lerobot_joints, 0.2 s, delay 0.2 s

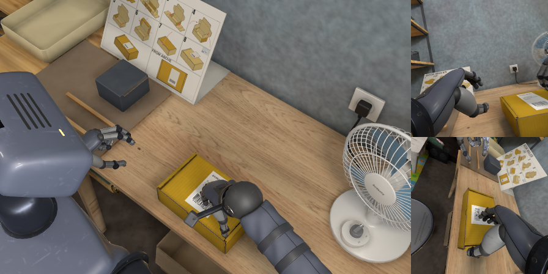R joints 59 51 -75 132 62 -65 15, 377 -92 130, -4 -9 -99, 44 89 -10, 81, tips 15 -1 125, 21 95 125, 4 95 125, -12 95 122, -28 95 107. L joints -12 75 -55 141 -80 -57 141, 354 182 164, 67 -49 -56, -69 -15 -71, 44, tips 15 -17 124, 24 -76 125, 6 -77 125, -10 -40 66, -21 -39 60. Torso joints 682. Base. Camera -30 -393 1116, 46 38 -80, 64 -77 1
{"right_j1.pos": 59.3, "right_j2.pos": 51.5, "right_j3.pos": -74.9, "right_j4.pos": 131.7, "right_j5.pos": 62.0, "right_j6.pos": -64.9, "right_j7.pos": 14.6, "right_grip.pos": 84, "right_thumb_x.pos": 14.7, "right_thumb_y.pos": -0.8, "right_thumb_z.pos": 124.5, "right_index_x.pos": 20.8, "right_index_y.pos": 94.6, "right_index_z.pos": 125.1, "right_middle_x.pos": 4.1, "right_middle_y.pos": 94.8, "right_middle_z.pos": 125.5, "right_ring_x.pos": -12.5, "right_ring_y.pos": 95.3, "right_ring_z.pos": 122.0, "right_little_x.pos": -27.6, "right_little_y.pos": 94.9, "right_little_z.pos": 107.1, "left_j1.pos": -12.1, "left_j2.pos": 75.3, "left_j3.pos": -55.2, "left_j4.pos": 141.5, "left_j5.pos": -80.1, "left_j6.pos": -57.0, "left_j7.pos": 141.0, "left_grip.pos": 46, "left_thumb_x.pos": 15.0, "left_thumb_y.pos": -17.3, "left_thumb_z.pos": 124.4, "left_index_x.pos": 23.9, "left_index_y.pos": -76.4, "left_index_z.pos": 125.2, "left_middle_x.pos": 6.4, "left_middle_y.pos": -76.8, "left_middle_z.pos": 125.0, "left_ring_x.pos": -9.8, "left_ring_y.pos": -39.9, "left_ring_z.pos": 66.1, "left_little_x.pos": -21.4, "left_little_y.pos": -38.7, "left_little_z.pos": 59.5, "t1.pos": 681.6, "forward.pos": 0.0, "left.pos": 0.0, "turn_left.pos": 0.0}

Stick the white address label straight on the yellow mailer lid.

{"right_j1.pos": 61.7, "right_j2.pos": 66.4, "right_j3.pos": -69.6, "right_j4.pos": 133.1, "right_j5.pos": 77.5, "right_j6.pos": -62.2, "right_j7.pos": 1.0, "right_grip.pos": 84, "right_thumb_x.pos": 14.8, "right_thumb_y.pos": -0.8, "right_thumb_z.pos": 124.5, "right_index_x.pos": 20.9, "right_index_y.pos": 94.5, "right_index_z.pos": 125.2, "right_middle_x.pos": 4.1, "right_middle_y.pos": 95.0, "right_middle_z.pos": 125.5, "right_ring_x.pos": -12.5, "right_ring_y.pos": 95.2, "right_ring_z.pos": 122.0, "right_little_x.pos": -27.6, "right_little_y.pos": 95.5, "right_little_z.pos": 107.1, "left_j1.pos": -12.1, "left_j2.pos": 75.4, "left_j3.pos": -55.1, "left_j4.pos": 141.4, "left_j5.pos": -80.1, "left_j6.pos": -56.9, "left_j7.pos": 141.1, "left_grip.pos": 46, "left_thumb_x.pos": 15.1, "left_thumb_y.pos": -17.3, "left_thumb_z.pos": 124.4, "left_index_x.pos": 23.6, "left_index_y.pos": -75.9, "left_index_z.pos": 125.2, "left_middle_x.pos": 6.4, "left_middle_y.pos": -76.7, "left_middle_z.pos": 124.9, "left_ring_x.pos": -9.9, "left_ring_y.pos": -39.8, "left_ring_z.pos": 66.0, "left_little_x.pos": -21.2, "left_little_y.pos": -38.6, "left_little_z.pos": 59.5, "t1.pos": 681.6, "forward.pos": 0.0, "left.pos": 0.0, "turn_left.pos": 0.0}
